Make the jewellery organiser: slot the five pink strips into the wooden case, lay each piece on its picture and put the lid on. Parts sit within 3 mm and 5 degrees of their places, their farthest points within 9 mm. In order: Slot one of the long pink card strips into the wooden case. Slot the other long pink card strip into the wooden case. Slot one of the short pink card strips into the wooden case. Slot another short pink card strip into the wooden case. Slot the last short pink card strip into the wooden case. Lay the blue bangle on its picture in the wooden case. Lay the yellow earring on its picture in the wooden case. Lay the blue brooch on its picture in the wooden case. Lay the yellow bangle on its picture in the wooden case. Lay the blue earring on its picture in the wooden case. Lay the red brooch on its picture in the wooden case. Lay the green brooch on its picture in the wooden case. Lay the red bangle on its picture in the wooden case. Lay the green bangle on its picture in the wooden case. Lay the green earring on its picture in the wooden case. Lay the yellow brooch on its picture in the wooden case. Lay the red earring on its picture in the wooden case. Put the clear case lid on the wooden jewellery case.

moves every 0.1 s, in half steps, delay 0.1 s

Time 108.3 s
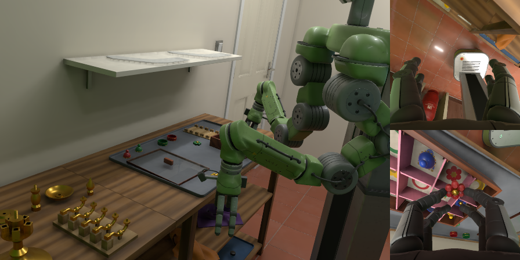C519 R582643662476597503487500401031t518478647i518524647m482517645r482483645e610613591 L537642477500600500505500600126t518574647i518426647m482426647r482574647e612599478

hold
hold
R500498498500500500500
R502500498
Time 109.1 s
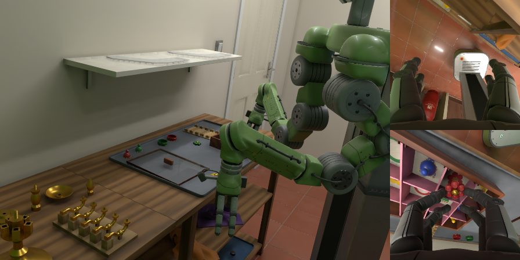C519 R583646662478597504484500401031t518477647i518525647m482517645r482483645e611614590 L537642477500600500505500600126t518574647i518426647m482426647r482574647e612599478

R500506498t500499500i500501500m500501500r500498500
R502502498t500498500i500502500m500502500r500497500
Rt500498500i500502500m500502500
Rt500499500m500502500
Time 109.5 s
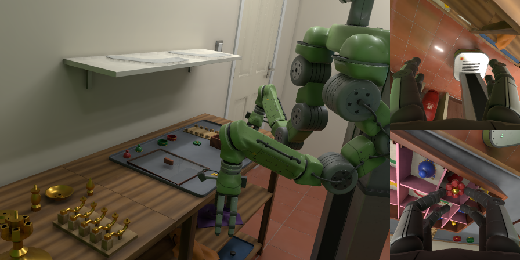C519 R583648662478597504484500401034t518476647i518526647m482518645r482481645e611616590 L537642477500600500505500600126t518574647i518426647m482426647r482574647e612599478

hold
hold
R500482498
R496466499500502500500t500498500i500503500m500502500r500498500
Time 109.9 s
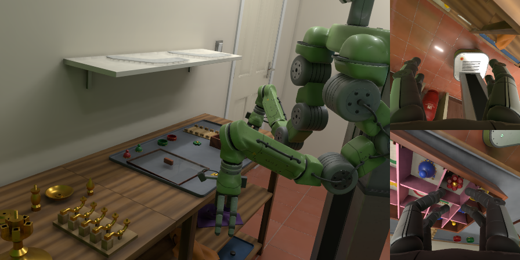C519 R583647662477597504484500401036t518475647i518527647m482520645r482480645e611616590 L537642477500600500505500600126t518574647i518426647m482426647r482574647e612599478

R470472509500510500500t500496500i500504500m500507501r500492501
R440488516500522500500i500502500m500508501r500492501
R416498518500532500500m500507501r500493501
R404500516500538500500
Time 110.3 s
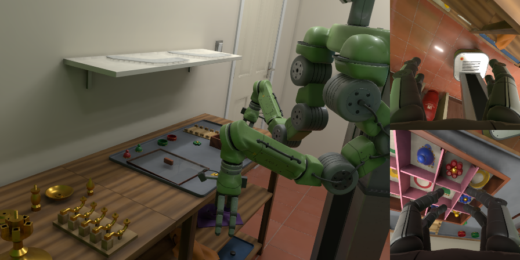C519 R575643665478597506473500404042t518472647i518530647m482526646r482474646e609614593 L537642477500600500505500600126t518574647i518426647m482426647r482574647e612599478

R399500510500540500500
R400498506500540502500
R402498506502540502500m500501500r500499500
R401498510502542502500
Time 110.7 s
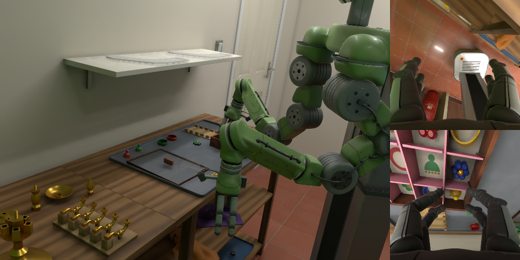C519 R554643667481598511448500415043t518471647i518530647m482528646r482472646e601616599 L537642477500600500505500600126t518574647i518426647m482426647r482574647e612599478

R400498514502542500500
R400498514500540500500
R402498514500538502500
R411498513502536502500
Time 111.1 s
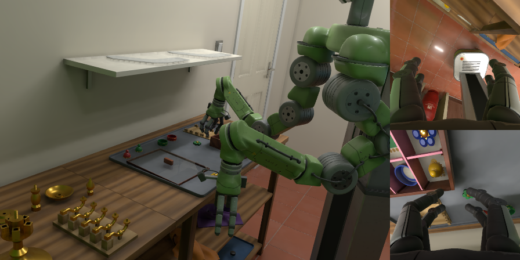C519 R534643670486598516426500433043t518471647i518530647m482529646r482471646e590615606 L537642477500600500505500600126t518574647i518426647m482426647r482574647e612599478

R432496509502528502500
R456496507502520502500
R479498503
hold
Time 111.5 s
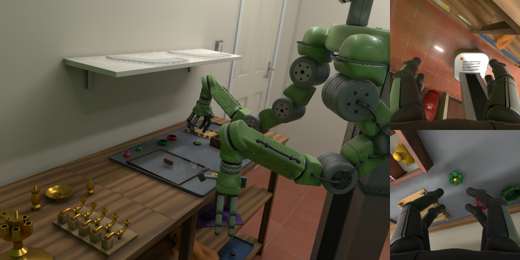C519 R521643672488598519415500448043t518471647i518530647m482529646r482471646e580610610 L537642477500600500505500600126t518574647i518426647m482426647r482574647e612599478

hold
R504496499500500500500
hold
hold
